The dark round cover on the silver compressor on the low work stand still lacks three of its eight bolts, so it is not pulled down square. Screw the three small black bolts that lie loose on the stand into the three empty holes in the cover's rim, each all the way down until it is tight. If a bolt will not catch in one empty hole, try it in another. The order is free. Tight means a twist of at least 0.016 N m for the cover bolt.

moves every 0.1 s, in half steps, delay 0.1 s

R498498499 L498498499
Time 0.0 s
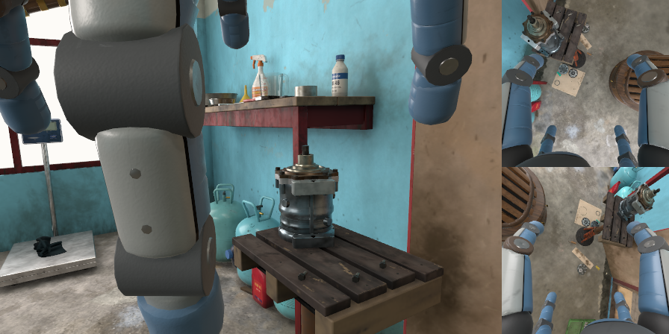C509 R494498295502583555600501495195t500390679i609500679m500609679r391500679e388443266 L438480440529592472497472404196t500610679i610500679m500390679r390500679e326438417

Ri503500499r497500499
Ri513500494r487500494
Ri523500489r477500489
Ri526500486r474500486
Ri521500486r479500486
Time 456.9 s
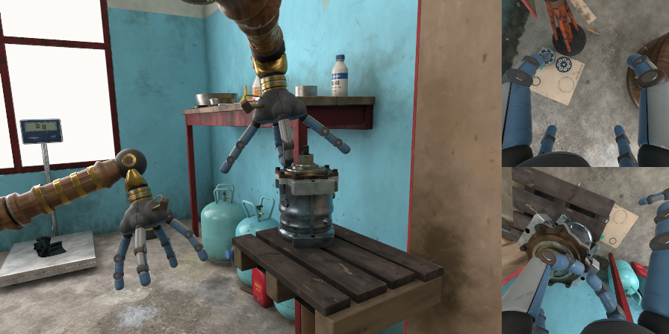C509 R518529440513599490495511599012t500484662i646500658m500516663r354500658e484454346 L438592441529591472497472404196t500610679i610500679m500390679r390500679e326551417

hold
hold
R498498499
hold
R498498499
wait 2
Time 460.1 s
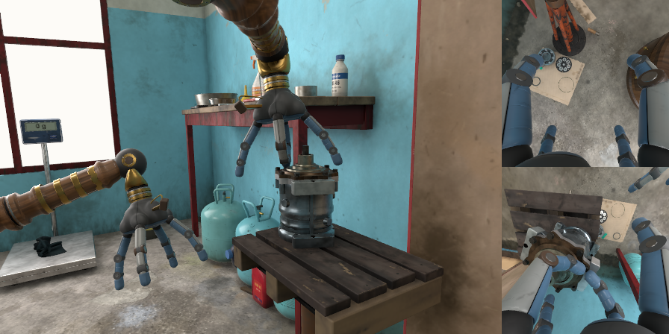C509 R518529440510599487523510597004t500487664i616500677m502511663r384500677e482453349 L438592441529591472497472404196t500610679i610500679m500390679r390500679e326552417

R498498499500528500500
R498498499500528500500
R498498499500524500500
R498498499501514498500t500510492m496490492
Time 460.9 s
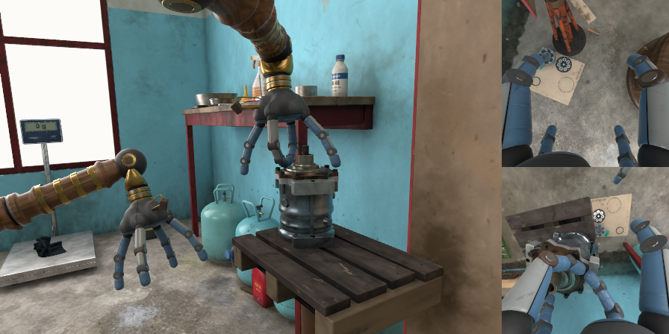C509 R518529441507599485546510588003t500487664i615500677m501510663r384500677e479454352 L438592441529591472497472404196t500610679i610500679m500390679r390500679e326552417

R500498497
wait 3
Rt500508494m498493495
Rt500503498m499497498
Rt500499500m500501500
Rt500498500m500502500
Rt500498500m500503500
R498498496t500497500m500503500
Rt500499499i514500493m500504500r486500493
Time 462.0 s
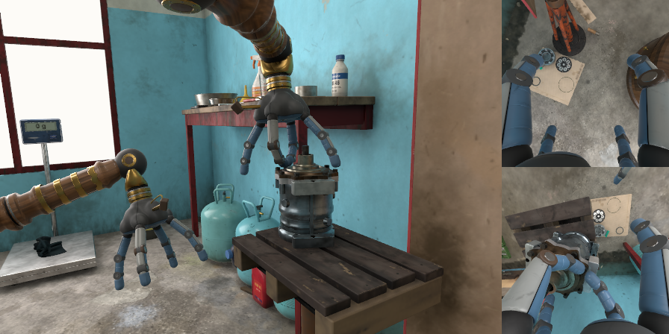C509 R518529441507599485546510588007t500485664i615500677m501511662r384500677e479454353 L438592441529591472497472404196t500610679i610500679m500390679r390500679e326552417

Ri521500489r479500489
Ri517500490r483500490
Ri515500490m499501501r484500489
R498496499i512500491r489500491
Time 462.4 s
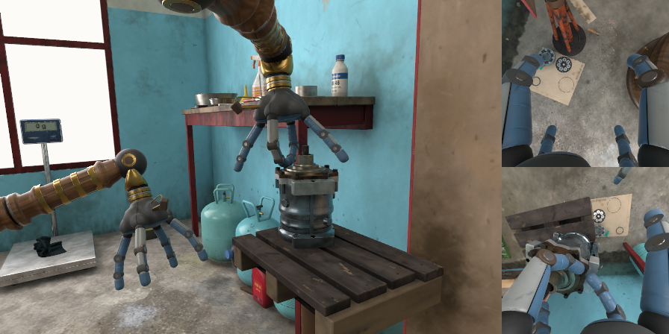C509 R518529441507599485546510588011t500484663i634500667m501515662r365500667e479454352 L438592441529591472497472404196t500610679i610500679m500390679r390500679e326552417

R498492499i509500493r492500493
R498488499r496500497
R500474497i502500498
R501460496
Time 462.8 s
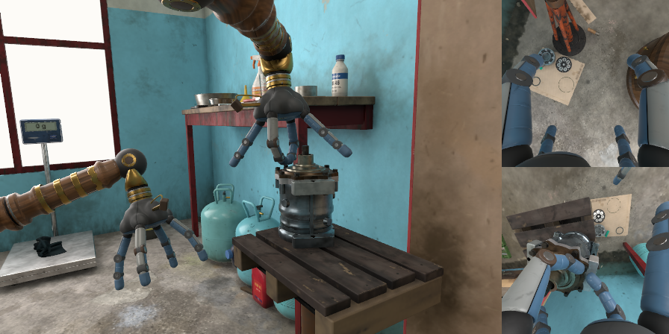C509 R518528441506599485546511588012t500484663i645500659m500516663r357500660e479453353 L438592441529591472497472404196t500610679i610500679m500390679r390500679e326552417

R508444494502496501500
R516436493503490503500i503500498
R535440490505482504500
R551450486505474504500i502500498
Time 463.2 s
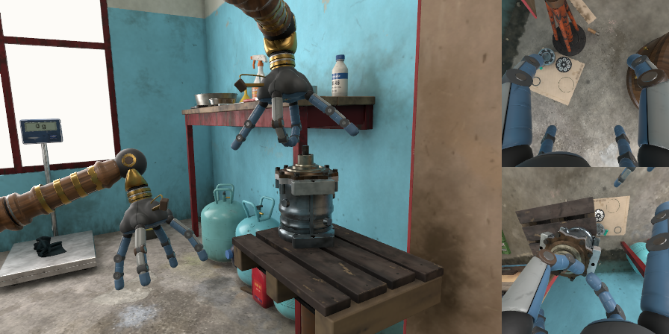C509 R521516440506599487540509591012t500484663i645500659m500516663r354500657e480448351 L438592441529591472497472404196t500610679i610500679m500390679r390500679e326552417

R565472481507470504500
R569492483507468504500
R562512482507472504500
R547526487507478501500
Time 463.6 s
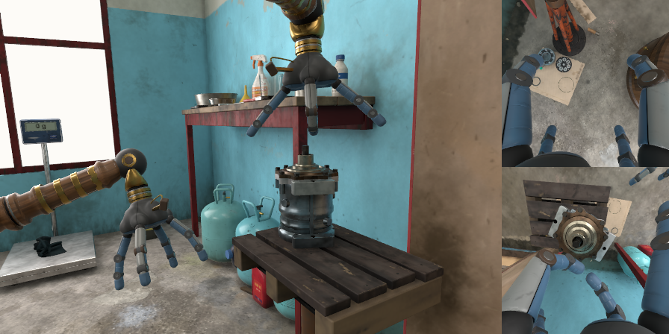C509 R535511437504600493518506598012t500484663i646500657m500516663r354500657e481445351 L438592441529592472497472404196t500610679i610500679m500390679r390500679e326552417

R529538490504486498500
R512542495501494498500
R500538497501498498500
R497530497
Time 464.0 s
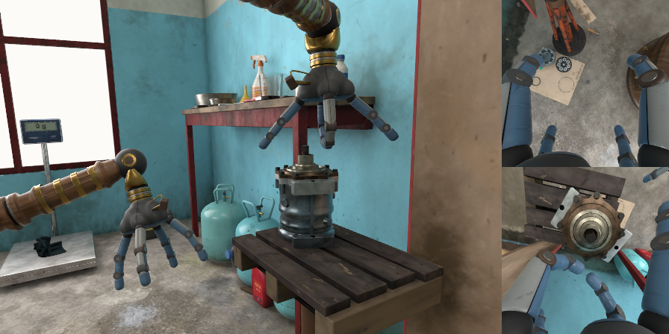C509 R541520436504600496509504599012t500484663i646500657m500516663r354500657e479448352 L438592441529591472497472404196t500610679i610500679m500390679r390500679e326552417

R500520494
R497512497
R497504497
hold
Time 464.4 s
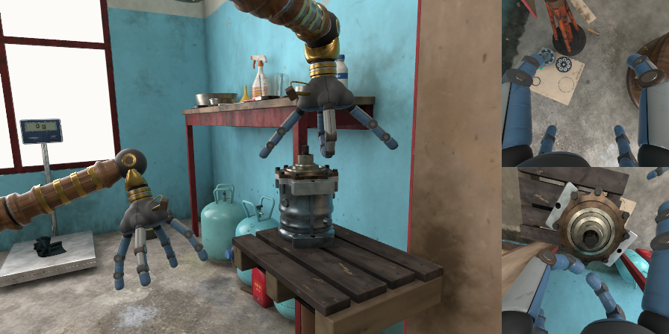C509 R541524436505600496509504600012t500484663i646500657m500516663r354500657e479451352 L438592441529592472497472404196t500610679i610500679m500390679r390500679e326552417

hold
hold
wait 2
R494498495
hold
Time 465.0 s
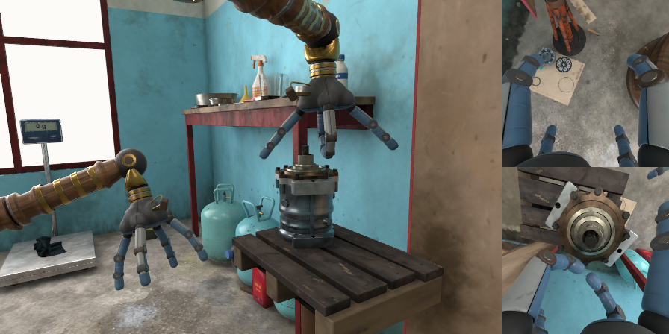C509 R541524436505600496509503600012t500484663i646500657m500516663r354500657e479451352 L438592441529591472497472404196t500610679i610500679m500390679r390500679e326552417

hold
hold
R497498495
R498504493
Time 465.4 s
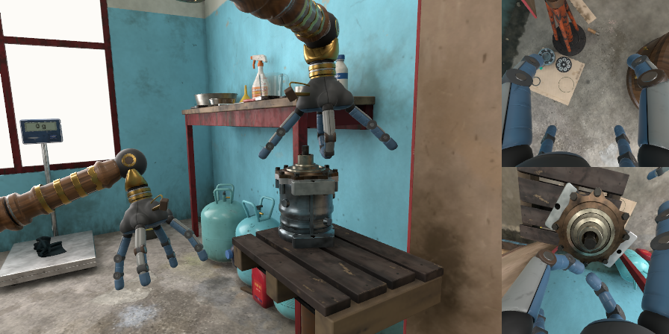C509 R541524436505600496509503600012t500484663i646500657m500516663r354500657e480451351 L438592441529591472497472404196t500610679i610500679m500390679r390500679e326552417

R500508494500498500500
R498510496
R497508495
R498508493
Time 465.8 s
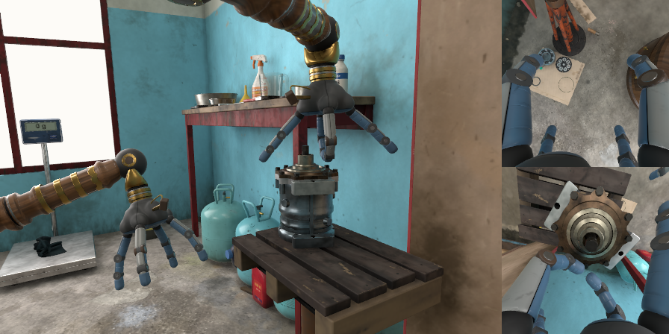C509 R541527436505600496508504600012t500484663i646500657m500516663r354500657e480452351 L438592441529591472497472404196t500610679i610500679m500390679r390500679e326552417

R500508494
R498508496
R495506496
R495504496
